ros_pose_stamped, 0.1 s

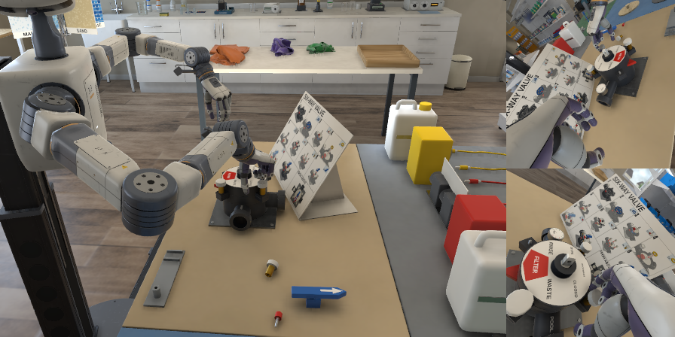R 542 -138 956, 0 0 -100, 76 65 0, 37, tips 15 12 125, 16 84 125, 6 43 74, -10 41 66, -21 40 59. L 482 242 1023, 0 0 -100, -57 82 0, 35, tips 15 -22 124, 23 -71 125, 7 -72 125, -10 -40 66, -21 -40 59. Base. Camera 358 -1138 1552, 16 87 -47, 98 -19 -2
right_pose: {position: {x: 0.5416, y: -0.1382, z: 0.9557}, orientation: {x: 0.420, y: 0.907, z: 0.001, w: 0.001}}
right_gripper: {position: 0.0367}
right_thumb: {thumb_x: 0.0151, thumb_y: 0.0119, thumb_z: 0.1245}
right_index: {index_x: 0.0162, index_y: 0.0839, index_z: 0.1254}
right_middle: {middle_x: 0.0060, middle_y: 0.0433, middle_z: 0.0744}
right_ring: {ring_x: -0.0101, ring_y: 0.0406, ring_z: 0.0662}
right_little: {little_x: -0.0212, little_y: 0.0395, little_z: 0.0594}
left_pose: {position: {x: 0.4824, y: 0.2425, z: 1.0226}, orientation: {x: 0.300, y: -0.954, z: -0.001, w: 0.001}}
left_gripper: {position: 0.0346}
left_thumb: {thumb_x: 0.0152, thumb_y: -0.0218, thumb_z: 0.1239}
left_index: {index_x: 0.0235, index_y: -0.0712, index_z: 0.1254}
left_middle: {middle_x: 0.0066, middle_y: -0.0718, middle_z: 0.1250}
left_ring: {ring_x: -0.0098, ring_y: -0.0403, ring_z: 0.0661}
left_little: {little_x: -0.0210, little_y: -0.0396, little_z: 0.0593}
base: {forward: 0.0000, left: 0.0000, turn_left: 0.000}

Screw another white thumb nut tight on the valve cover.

right_pose: {position: {x: 0.5565, y: -0.1393, z: 0.9555}, orientation: {x: 0.349, y: 0.937, z: 0.002, w: 0.003}}
right_gripper: {position: 0.0356}
right_thumb: {thumb_x: 0.0152, thumb_y: 0.0117, thumb_z: 0.1244}
right_index: {index_x: 0.0155, index_y: 0.0815, index_z: 0.1254}
right_middle: {middle_x: 0.0059, middle_y: 0.0435, middle_z: 0.0738}
right_ring: {ring_x: -0.0102, ring_y: 0.0406, ring_z: 0.0659}
right_little: {little_x: -0.0209, little_y: 0.0395, little_z: 0.0594}
left_pose: {position: {x: 0.4820, y: 0.2418, z: 1.0231}, orientation: {x: 0.300, y: -0.954, z: -0.001, w: 0.000}}
left_thumb: {thumb_x: 0.0150, thumb_y: -0.0218, thumb_z: 0.1239}
left_index: {index_x: 0.0235, index_y: -0.0718, index_z: 0.1259}
left_ring: {ring_x: -0.0098, ring_y: -0.0404, ring_z: 0.0662}
left_little: {little_x: -0.0207, little_y: -0.0396, little_z: 0.0593}
base: {forward: 0.0000, left: -0.0001, turn_left: 0.000}
